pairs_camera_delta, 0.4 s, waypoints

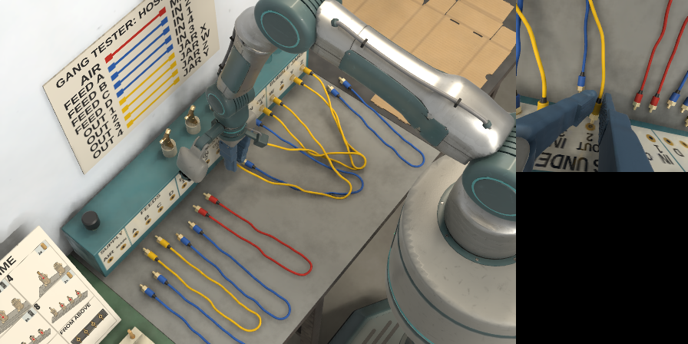R -59 -20 1688, -2 55 84, -64 64 -43, 10. Camera 1502, -3 -50 -87

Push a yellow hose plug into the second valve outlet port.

position x=-2 y=-1 z=+2 grip=-10
